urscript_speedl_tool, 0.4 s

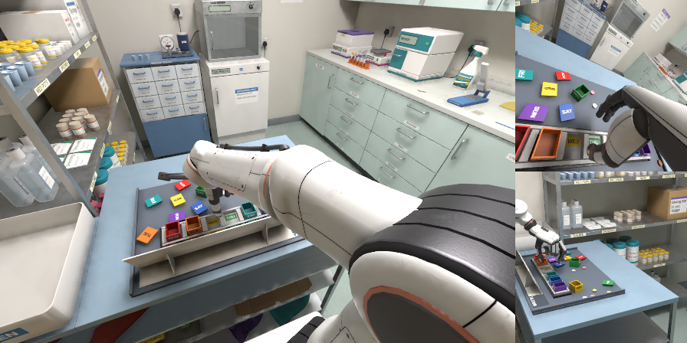R -118 543 506, -1 100 0, 7 0 100, 64, tips 21 24 177, 34 109 178, 9 109 178, -14 57 94, -30 56 84. Base. Camera 632, 0 64 77, 100 0 0

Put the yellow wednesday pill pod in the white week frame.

speedl(in_tool([-0.138, 0.107, 0.001, 0.00, -0.01, 0.70]), a=5)
rq_move(136)
set_thumb([0.000, 0.000, 0.000])
set_index([0.000, 0.000, 0.000])
set_middle([0.000, 0.000, 0.000])
set_ring([0.000, 0.000, 0.000])
set_little([0.000, 0.000, 0.000])
set_base([0.000, 0.000, 0.000])
